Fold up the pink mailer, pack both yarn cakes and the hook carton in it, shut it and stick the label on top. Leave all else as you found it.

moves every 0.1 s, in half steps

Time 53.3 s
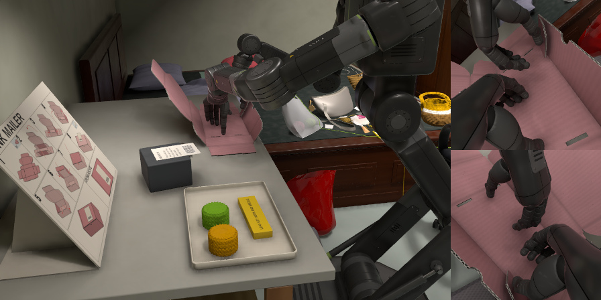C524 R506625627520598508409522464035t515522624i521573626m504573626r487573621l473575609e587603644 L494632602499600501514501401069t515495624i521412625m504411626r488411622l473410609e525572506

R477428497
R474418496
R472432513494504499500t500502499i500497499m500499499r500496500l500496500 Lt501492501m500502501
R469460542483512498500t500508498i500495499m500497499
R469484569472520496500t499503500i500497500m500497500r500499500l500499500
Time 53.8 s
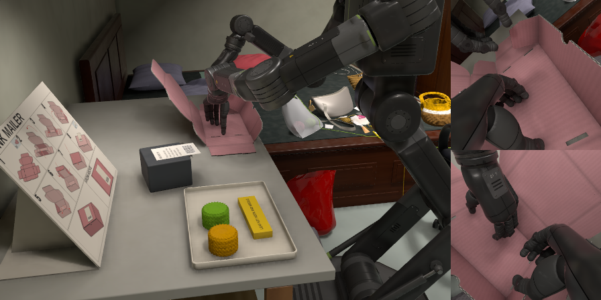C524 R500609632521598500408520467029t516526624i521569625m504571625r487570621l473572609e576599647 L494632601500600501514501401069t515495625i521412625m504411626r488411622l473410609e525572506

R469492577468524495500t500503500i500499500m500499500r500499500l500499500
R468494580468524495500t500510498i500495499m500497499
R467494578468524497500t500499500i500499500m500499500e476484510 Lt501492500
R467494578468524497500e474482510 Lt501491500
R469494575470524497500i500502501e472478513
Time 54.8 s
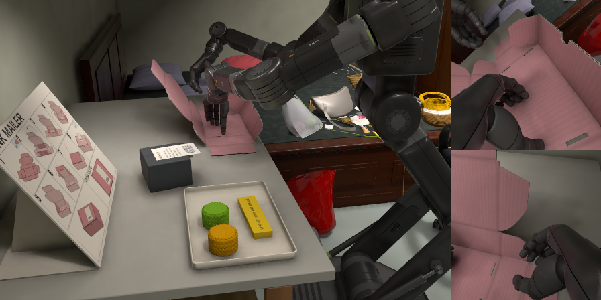C524 R477616657522581445403524496028t515525624i521568626m504569625r487569621l473571609e558587650 L494632602500600501513501401069t515495624i521412625m504411625r488411622l473410609e525572506

R426548501484520483500
R437548493487516487500
R456556463492510492500 Lm500504501
R482558443496504499500 Li500499500
R525528465493504512500 Lt500489500
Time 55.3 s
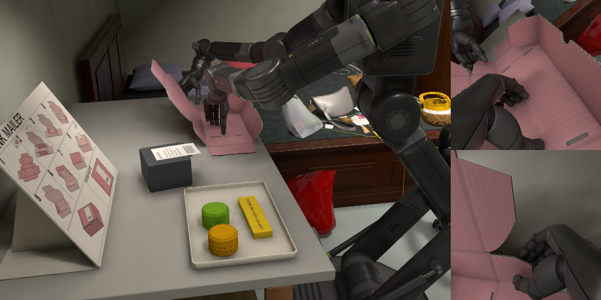C524 R466628650522573435405531502028t515525624i521568626m504569625r487569621l473571609e545578646 L494632602500600501513501401069t515495624i521412625m504411625r488411622l473410609e525572506

R556492503489502523500 Lm499504501
R566476519495488524500
R554476510503474522500 Lm499505501
R545482500509468520500i500499499
R540484495510468518500
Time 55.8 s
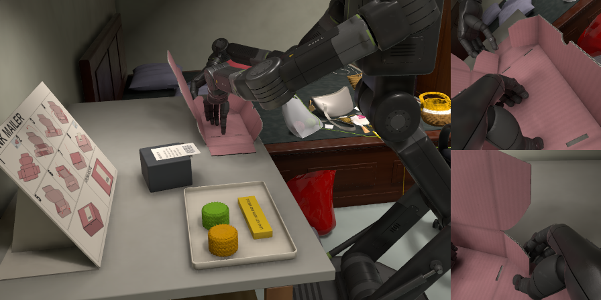C524 R480624652518577438402512487029t515525624i521570626m504569625r487569621l473571609e559590647 L494632602500600501513501401066t515493624i521411625m504412625r488411622l473410609e525572507

R530484489516472517500 Lm500504501
R520486481518478514500i500497499
R510492483513488509500 Lt501494500
Ri500497500
R500498498500498500500 Lt501495500
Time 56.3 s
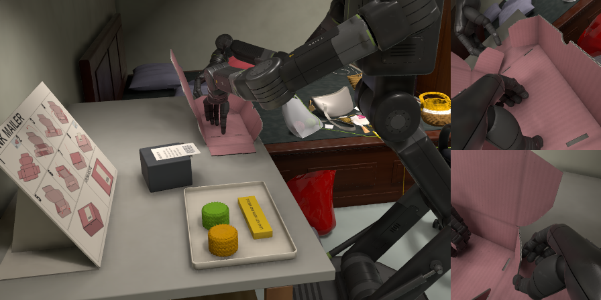C524 R483622650518584449403506475029t515525624i521569625m504569625r487569621l473571609e564593647 L494632602500600501513501401064t515491624i521412625m504412625r488411622l473410609e525572507

Lt501496501
Lt501497501m500504501
R502496493507496502500
R508492484514488509500 Lt500498500
R512488474522482513500 Lm501503500
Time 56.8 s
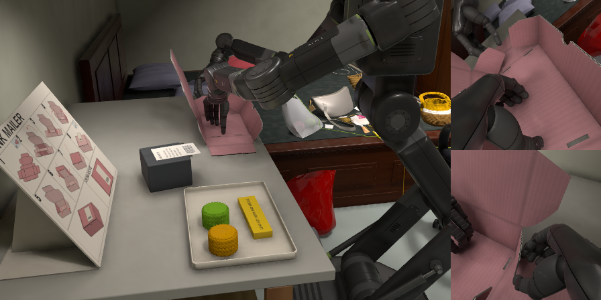C524 R484621649518587455405504471028t515525624i521568625m504569625r487569621l473571609e565594647 L494632602500600501513501401065t515492624i521411625m504413625r488411622l473410609e525572507

R516488472525480517500 Lt500499500
R511490471525484517500
R507494470523492517500 Lt500500501m500503501
R502496467523498517500i500501500 Lm500502501
R502496465523500519500i500501500 Lt500501501
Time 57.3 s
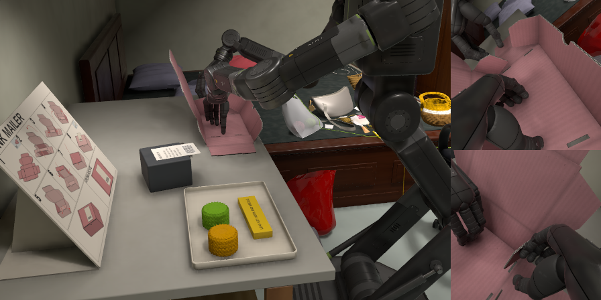C524 R486620642507597475407498463028t515525624i521567625m504569625r487569621l473571609e572599644 L494632602500600501514501401065t515492625i521411625m504413625r488411622l473410609e525572507

R499498463523500519500 Lt500501500
R499498463523502519500 Lt500502500
R494506458520506522500i500501500 Lt500503500
R485518452515510527500e537532448 Lt500503500m500501500
R479530445511512530500e540536435
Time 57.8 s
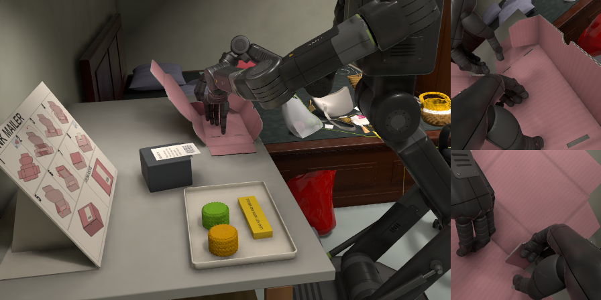C524 R483622633487599492407485466028t515525624i521568625m504569625r487569621l473571609e580605637 L494632602500600501514501401065t515492625i521412625m504413625r488411622l473410609e525572507

R474532444509514531500 Lt500504500
R482524457506512525500
R490512476i501502501 Lt500505500
R501480494
R511442502 Lt500506500m501501501
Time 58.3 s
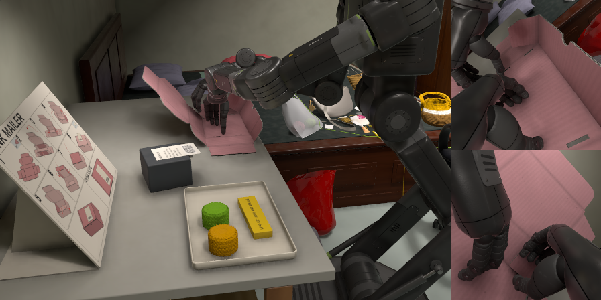C524 R480623626473596497408474471029t515525624i521569626m504569625r487569621l473571609e586610626 L494632602500600500514500401065t515492625i521412625m504413625r488411622l473410609e525572507

R517412504 Lt500507499m501500501
R521406501e481492517
R516428500i500499499
R508462498 Lt500507500m500499501
Ri499499500
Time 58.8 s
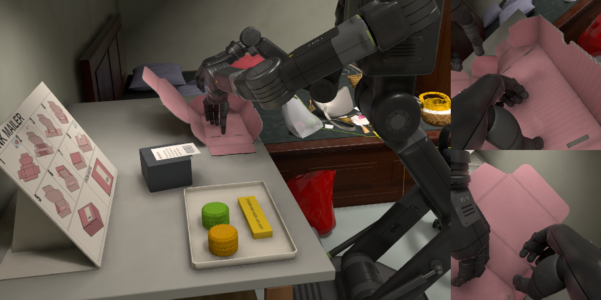C524 R484607627473596497408474471029t515525624i522568625m504569625r487569621l473571609e583608630 L494632602500600501514501401065t515493624i521411625m504413625r488411622l473410609e525572507

Lt500508500
hold
Lm500498501
Lt500509500
hold
L503512487m500497501
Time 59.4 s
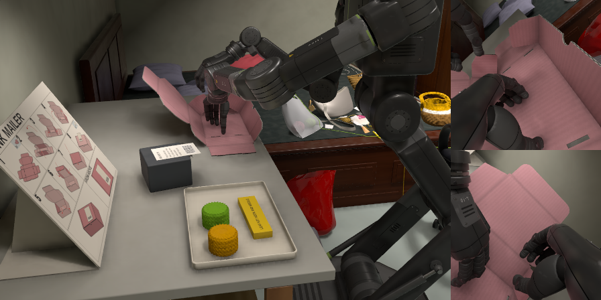C524 R484607627473596497408474471028t515525624i521568626m504569625r487569621l473571609e583608630 L494632602500600501514501401065t515493624i521411625m504413625r488411622l473410609e525572507

L503480487t500510500
L502444489t500505500i500501500
L501412498t500496500m500501500
R504498499500496500500t500496500i500504500m500503500r500504500l500504500 L502404500t500493500m500502499e477454489
R506498499503482497500t500490500i500510500m500509500r500509500l500510500 L504404499e477452491
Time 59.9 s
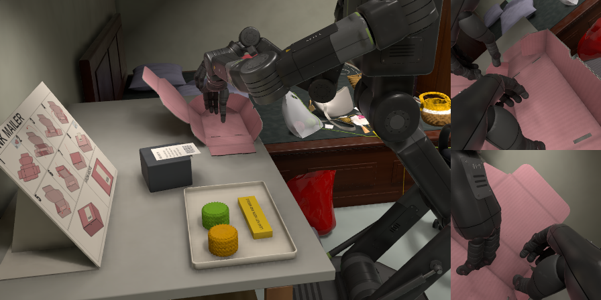C524 R484607627474596497408474470030t515524624i521569626m504570625r487570621l473572610e583608630 L494619601500600500514500401071t515498624i521412625m504411626r488411622l473410609e522566503

R506498499505470497500t500486500i500514500m500514500r500513500l500513500 L507414496500496500500i500504500m500503500r500504500l500503500e480458486
R506498499507462494500t500484500i500515500m500516500r500514500l500515499 L517444484502482501500t500494500i500509500m500508500r500510500l500509500
R508498498505462495500r500511500 L526472471504466501500t500489500i500512500m500512500r500512500l499511500
R508496498505462495500m500505500 L534486463504458501500t500488500i500511500m500512500r500511500l499510500
R507498496507462494500 L536488463505458503500t500489500i500505500m500505500r500505500l500505500
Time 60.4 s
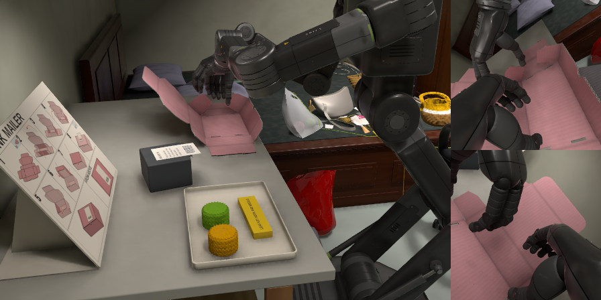C524 R485608627478597494418479447066t515506624i521587626m504588625r487587622l473590609e579604640 L497606597499600502528502404051t515488624i521423625m504421625r488422622l472421609e520562495

R508498498507462494500 L535488465505458503500t500497500i500503500m500504500r500503500l500503500
R508498498507462494500 L533488467505458503500t500497500
R508496498505462495500 L533488467504458501500t500499500i500502500m500501500
R506496499505462495500 L535490467504460501500t500492499i500505499m500502499
R506498499505462495500 L535494467504458501500t500498500i500500499m500501500
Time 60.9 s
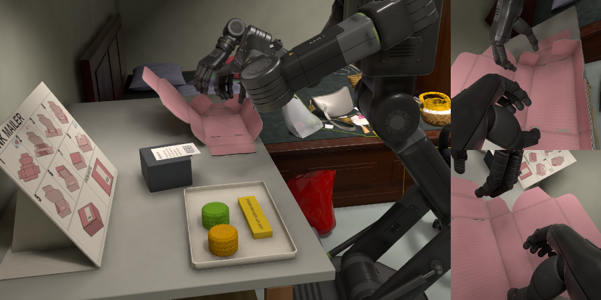C524 R487608627486599494442486420068t515505624i521588626m504588625r487589621l473591609e573598647 L506604588495600505563507423036t515479624i521429625m504427625r488427622l472425609e523568488

R507498496507462494500 L534498471503458503500i500499500
R507498496506462492500e465476508 L534508478503458503500
R508496498506462492500e464476504 L535516483501460504500
R507496496505462495500e467474508 L536520487500460502500
R507498496507462494500e472468519 L536520487500458502500
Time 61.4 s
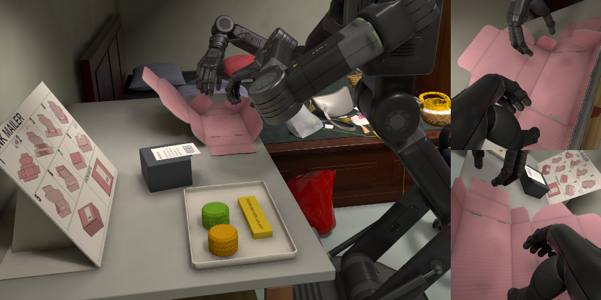C524 R488607626493600495467493406068t515505624i521588626m504588625r487589621l473591609e565592650 L513605583491599506584511447036t515478624i521428625m504428625r488427622l472425609e527576491

R507498496507462494500e474462527 L536522487501458504500
R508498498507462494500e472460529 L534522488501458504500
R507498496505462495500e473460525 L534524488501460504500
R505508497505466495500e476464522 L530534489500464502500
R503538497503476497500e491480513 L519568491500478502500
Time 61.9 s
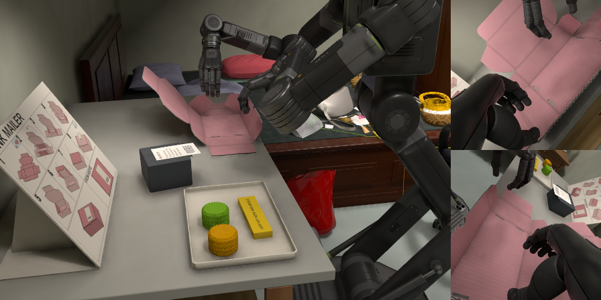C524 R490608626499600499502499400068t515505624i521588626m504588625r487589621l473591609e559582656 L522612580487599503597514482036t515479624i521428625m504428625r488427622l472425609e534584499

R503572497501486498500 L509588494
R503596497 L501564496
R501602498 L501522498
R501592498
R502572500
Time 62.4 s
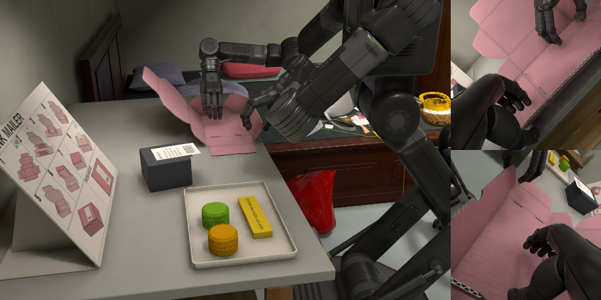C524 R490630626501600500508500400068t515505624i521588626m504588625r487589621l473591609e560585654 L523624580486599502598514486036t515479624i521428625m504428625r488427622l472425609e538589497

R502538500
R504522499
hold
Rt499501500
Ri500501499
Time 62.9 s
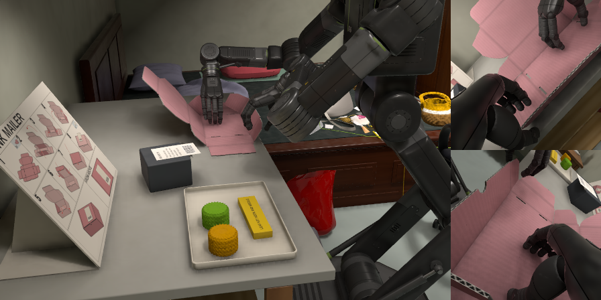C524 R490632626499600499508499400068t515505624i521587626m504588625r487589621l473591609e560586653 L523624580486599502598514486036t515479624i521428625m504428625r488427622l472425609e538589498

Ri500501500m500501501
Ri500501500 L496500501
Rt499502501 L494500501
Ri500502500 L492500502
Rm500502501 L494500499
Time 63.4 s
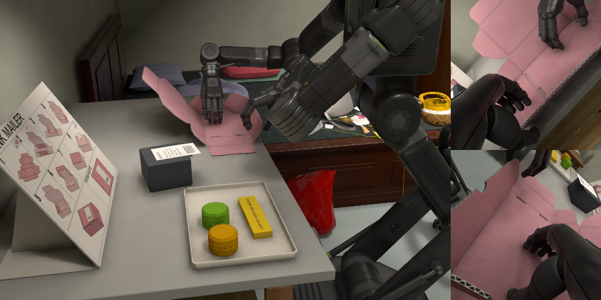C524 R490632626499600499508500400068t515505624i521588625m504588625r487589621l473591609e560586653 L523624580486599502598514485036t515479624i521428625m504428625r488427622l472425609e538589498

hold
hold
Rt498502500 L500520500
L495534497500498498500e503504497
L474518488499498494500
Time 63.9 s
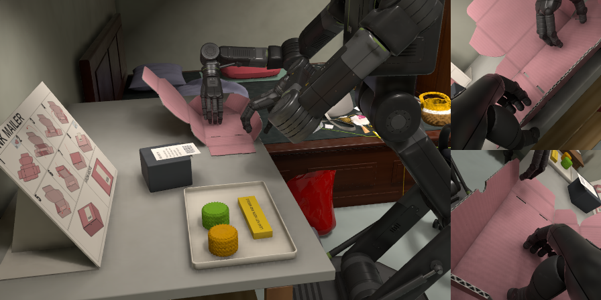C524 R490632626499600500508500400068t515505625i521588625m504588625r487589621l473591609e560586653 L523627580486599502598514486036t515479624i521428625m504428625r488427622l472425609e538589497

L446484480498500492500
L423470488499500486500
Rt498502500m500502502 L413470504498500482500
L420472536497500478500e468462538
L441474561496500476500e471460567
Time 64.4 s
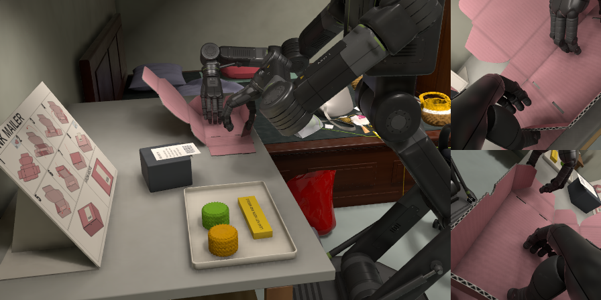C524 R490632626499600499508500400068t515505624i521588625m504588625r487589621l473591609e560586653 L507623580499600500599501486037t515480625i521428625m504428625r488427622l472425609e532583498

Rt498503500 L471482579498500476500e472454583
Rm499503502 L495494583498500476500t501498500e477448584
Ri500499500 L513508571498500482500e482450570
L524518556499500486500e489460556
L530526546500500490500t502499500e503482547
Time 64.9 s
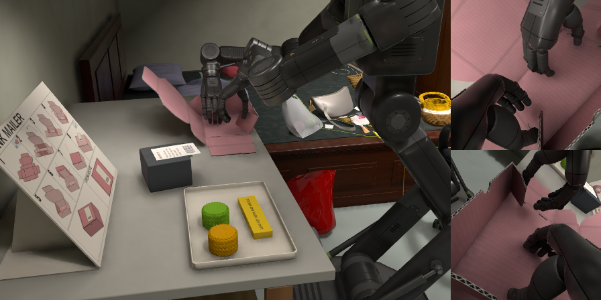C524 R490632626499600499508499400068t515505624i521589625m504588625r487589621l473591609e560586653 L507623598516599497598483486036t514479624i521428625m504428625r488427622l472425609e527571516

L528526541500500490500e513500544
L519518528e513506530
L507504511e505502511
L492470500e492486500
Rt498503500 L480440494e483470498
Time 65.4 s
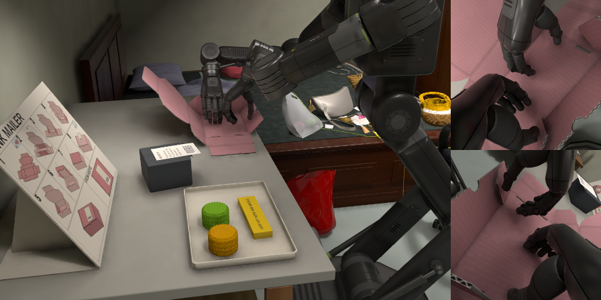C524 R490632626499600499508499400068t515505624i521588625m504588625r487589621l473591609e560586653 L511624604521598497597479486034t515477624i521428625m504428625r488427622l472425609e529571522

L474420494t501502500e470446497
L473422490502498500500t500498500i500502500m500503500r500503500l500503500e465432490
L477446464513492501500t500496500m500501500r500504500l500504500e466458451
L482472434523486503500t500487497i500506499m500503499
Rt497503500 L484490415532484503500t499499500i500501500m500501500
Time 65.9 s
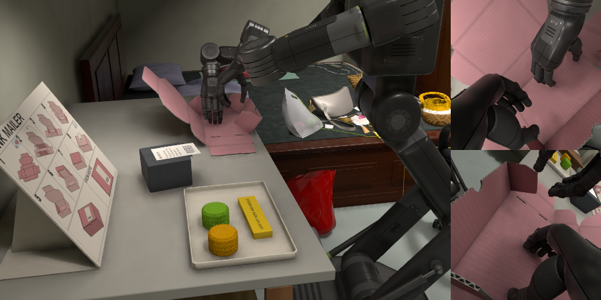C524 R490632626499600499508499400068t515506624i521588625m504589625r487589621l473591609e560586653 L506609598519598505598481489027t516473624i521431625m504430625r488430622l472428609e521561512

L485492411533482502500t500492498i500504499m500504499
L483492413533482502500t499505502i500499501m500501501
L486494415532482503500t500504501
Rt497504501 L486496415532482503500e529524382
Rm500503502 L480498418532482503500e537520386
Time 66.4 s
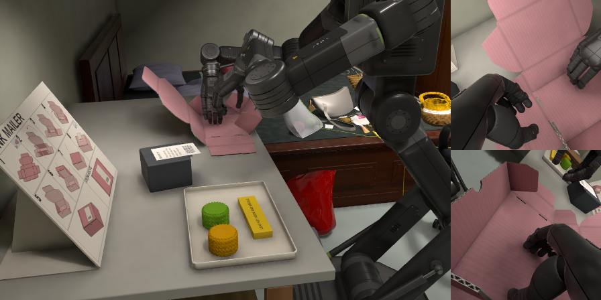C524 R490632626499600499508499400068t515505624i521588625m504588625r487589621l473591609e560586653 L502607578514593535599485500028t515474624i521431626m504432626r488431622l472429609e524569482

L458518438528484495500t500501500e537518413
L434540458526484488500e532520445
L419552472523486484500e524518470
Rt499503500i500498500m500501500 L415556473523486484500e520518481
Rt500507500i500496500m500499500 L415554473523486486500e516516488
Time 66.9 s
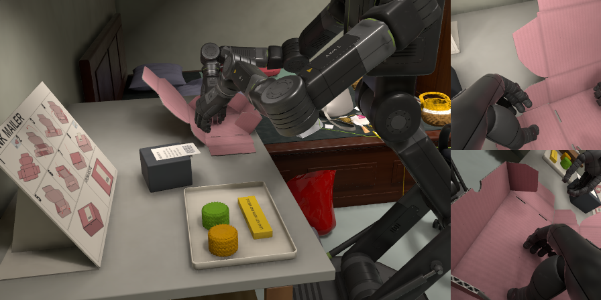C524 R490632626499600499508499400068t515505625i521588625m504588625r487589621l473591609e560586653 L487616567516581556597476508028t515475624i521431626m504432626r488431622l472429609e531574468

Rt500508500i500495500m500498500 L419556478521486487500
Ri500497500 L435562513515492492500
Rt500506500 L458562547506496499500
Rt500505500i500499500m500500501 L508528543505498511500
Rt500504500 L549486515506498523500
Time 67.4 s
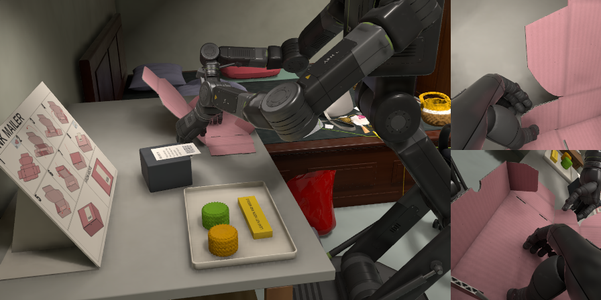C524 R490632626499600500508500400068t516505624i521587625m504587625r487589621l473591609e560586653 L475628571515574566595471511028t515475624i521431626m504432626r488431622l473429609e533579475

Rt499503500i500500501 L564470501502506526500e531518460
L555470505495514522500
Rt499502500 L544480514488520517500
L539482517485522516500i500502499
Ri500501500 L528486522483520514500i500503499
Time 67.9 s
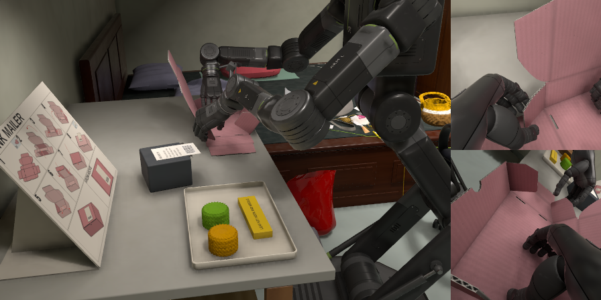C524 R490632626500600499508499400068t516504624i521587626m504587625r487589621l473591609e560586653 L488622573508579561599489501029t515475624i521430626m504432626r488431622l472429609e536581469

Rt499501500 L516488523480516511500
Rm500501500 L507492519485510506500
hold
Li500502500
hold
hold
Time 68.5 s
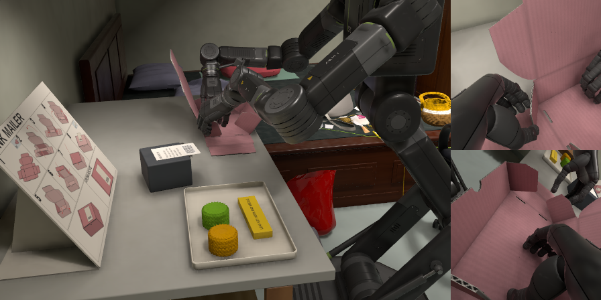C524 R490632626500600499508499400068t516504624i521587625m504588625r487589621l473591609e560586653 L491621575508584553600494494028t515475624i521432625m504432626r488431622l472429609e533579472

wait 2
L500502502
hold
Li500501499
hold
Li501500500
hold
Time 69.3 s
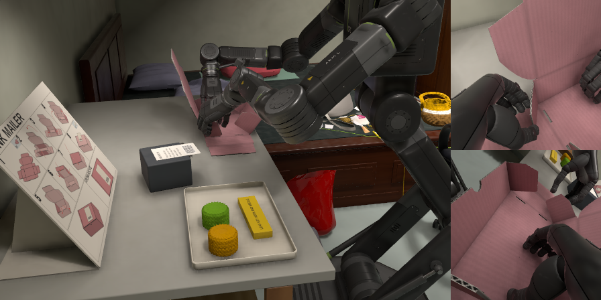C524 R490632626500600499508499400068t516504624i521587625m504588625r487589621l473591609e560586653 L491621576508584553600494494028t515475624i521432625m504432626r488431622l472429609e534579472

L499498506494502501500
L502494518485508506500
L506490527478512509500
L507488529476512510500e469476542
L503490530474510510500i499500500e470474548
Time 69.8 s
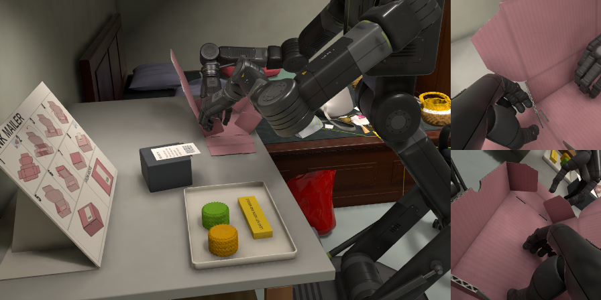C524 R490632626500600499508499400068t516504624i521587625m504587625r487589621l473591609e560586653 L492620579506591542599499488028t515475624i522432625m504432626r488431622l472429609e529576478

L497494532474506510500e473478558
L494496534472502511500
L491498533472498511500
L489498533472498513500i501499500
L489500533472500513500
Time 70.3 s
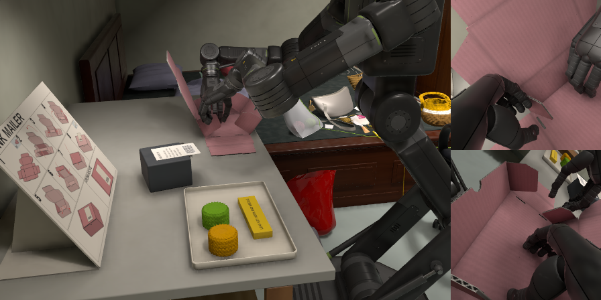C524 R490632626500600499508499400068t516505624i521587625m504588625r487589621l473591609e560586653 L491619586497598519599505486028t515475624i521432625m504432626r488431622l472429609e524572494

L484508535475496514500
L474522539478490522500
L467534545482486527500
L466538547482486529500e535522594
L472530538487488524500
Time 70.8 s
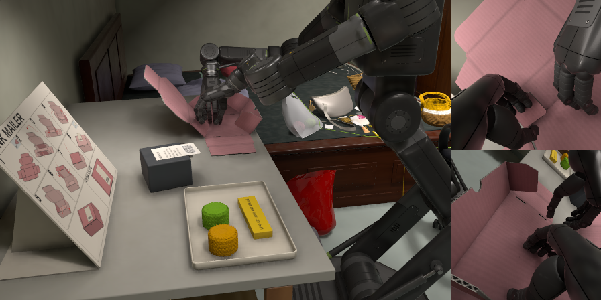C524 R490632626500600499508499400068t516505624i521587625m504588625r487589621l473591609e560586653 L484624596479598500597521492028t515475624i521432625m504432626r488431622l472429609e527572515

L486516518493494514500
R504522499 L499484502i500499501
L510446500
L517416502
L519404502
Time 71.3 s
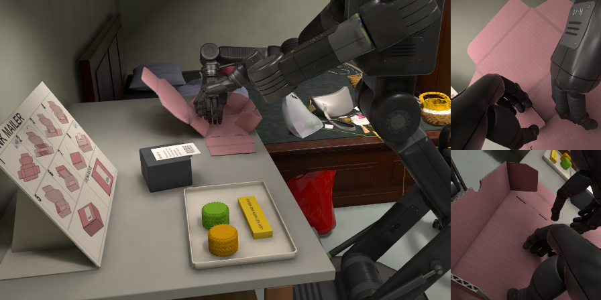C524 R490632626500600499508499400068t516505624i521587625m504588625r487589621l473591609e560586653 L484617599472596497596527494028t515475624i521431626m504432626r488431622l472429609e528571519

L516426500e483470498
L508460500i500500499
hold
hold
hold
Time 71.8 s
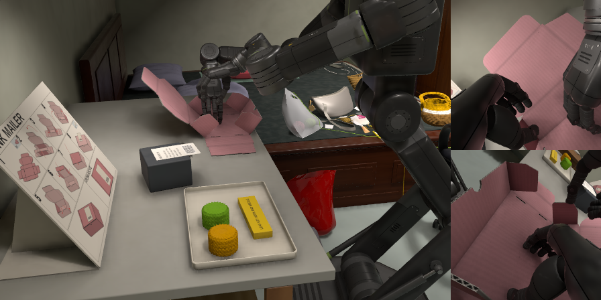C524 R490632626500600499508499400068t516505624i521587625m504588625r487589621l473591609e560586653 L487608599472596496596527494028t515475624i521431625m504432626r488431622l472429609e526567519

hold
hold
L498500499
hold
hold
Le508516500
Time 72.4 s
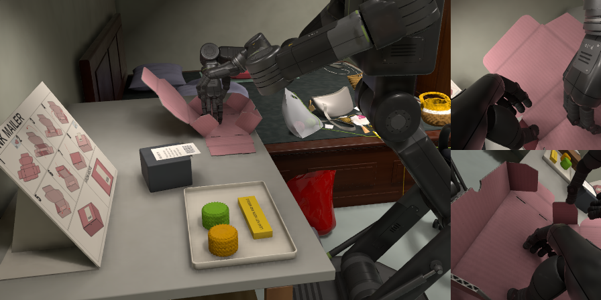C524 R490632626500600499508499400068t516505624i521587625m504588625r487589621l473591609e560586653 L487608599472596496596527494028t515475624i521431625m504432626r488431622l472429609e526567519

Le523540501
Le536558506
Le545562510
Le551562515
Le554558518
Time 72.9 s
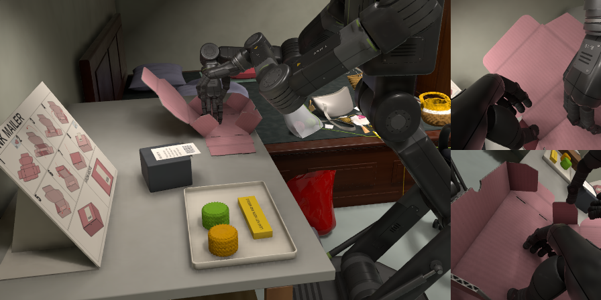C524 R490632626500600499508499400068t516505624i521587625m504588625r487589621l473591609e560586653 L487608599473596496596527494028t515475624i521431625m504432626r488431622l472429609e534579521

Le557552521
Le548540519
L498500499
hold
hold
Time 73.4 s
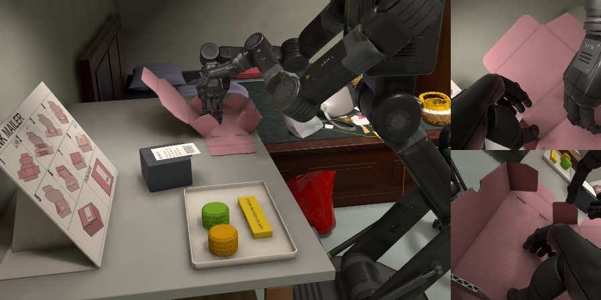C524 R490632626499600499508499400068t516505624i521587625m504588625r487589621l473591609e560586653 L487608599473596496596527494028t515475624i521431625m504432626r488431622l472429609e543587524

R504490499 L520486487e488496482
R504458499 L540472476e474490467
R501424498 L554462467e464480461
R501408496 L554462467e465476465
R503408497 L540474476e476480479
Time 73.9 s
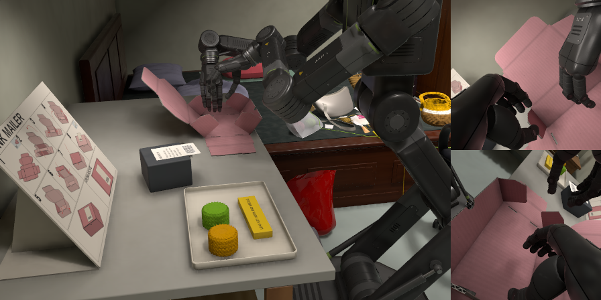C524 R491619626500600500508500400068t515505624i521588626m504588625r487589621l473591609e560584655 L496601593472596497596528494028t515475624i521431625m504432626r488431622l472429609e537585517

R501418498e488472519 L518488490
R500446500e492476516
hold
L501498498
hold
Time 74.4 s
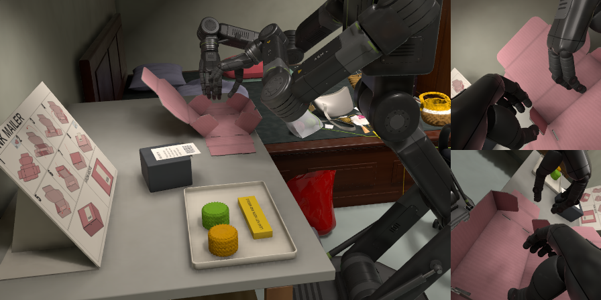C524 R490610626500600500508500400068t515505624i521588626m504588625r487589621l473591609e558580658 L497600593473596496596527494028t515475624i521431625m504432626r488431622l472429609e536583516

hold
hold
R503496497
R506496499 L506496499
R506496499
hold
